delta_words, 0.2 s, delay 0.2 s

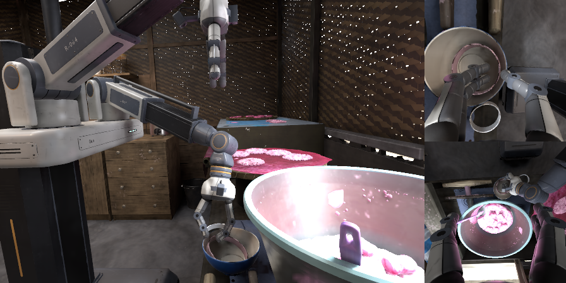R 12 -65 468, 0 100 0, 6 0 100, 126, tips 0 -75 146, 12 74 147, -12 74 147. L -12 327 537, -17 92 -34, -98 -16 6, 17, tips 0 18 145, 12 -17 146, -12 -16 147. Camera 1036, -1 15 99, 100 4 0

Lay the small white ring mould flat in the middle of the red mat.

R tipaway 0 L left 4 up 19 away 3 tipaway 0 open 1t500500500i500501500m500500500
